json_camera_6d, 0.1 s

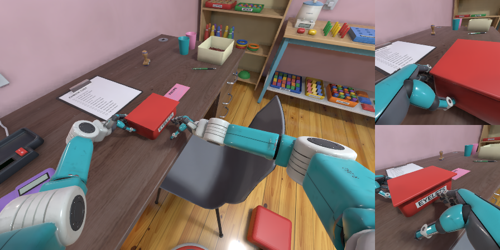R -49 12 490, -84 39 38, -1 -71 70, 63, tips 10 -8 81, 14 69 82, 3 70 83, -8 70 80, -19 69 68. L -194 -2 523, 69 22 69, 39 68 -61, 45, tips 10 -3 82, 14 -59 83, 3 -57 83, -8 -57 80, -19 -61 71. Camera 418, 0 -67 -74
{"right": {"position": [-0.049, 0.012, 0.490], "rotation": [-0.548, -0.582, -0.601, -0.015, -0.712, 0.702], "gripper": 0.063, "thumb": [0.010, -0.008, 0.081], "index": [0.014, 0.069, 0.082], "middle": [0.003, 0.070, 0.083], "ring": [-0.008, 0.070, 0.080], "little": [-0.019, 0.069, 0.068]}, "left": {"position": [-0.194, -0.002, 0.523], "rotation": [0.609, -0.695, -0.382, 0.395, 0.684, -0.613], "gripper": 0.045, "thumb": [0.010, -0.003, 0.082], "index": [0.014, -0.059, 0.083], "middle": [0.003, -0.057, 0.083], "ring": [-0.008, -0.057, 0.080], "little": [-0.019, -0.061, 0.071]}}

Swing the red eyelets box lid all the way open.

{"right": {"position": [-0.062, 0.010, 0.496], "rotation": [-0.548, -0.580, -0.602, -0.014, -0.713, 0.701], "gripper": 0.063, "thumb": [0.010, -0.008, 0.081], "index": [0.014, 0.069, 0.082], "middle": [0.003, 0.070, 0.083], "ring": [-0.008, 0.070, 0.080], "little": [-0.019, 0.069, 0.068]}, "left": {"position": [-0.195, -0.002, 0.523], "rotation": [0.609, -0.695, -0.382, 0.395, 0.684, -0.614], "gripper": 0.042, "thumb": [0.010, -0.002, 0.082], "index": [0.014, -0.055, 0.083], "middle": [0.003, -0.052, 0.083], "ring": [-0.008, -0.052, 0.080], "little": [-0.019, -0.055, 0.072]}}
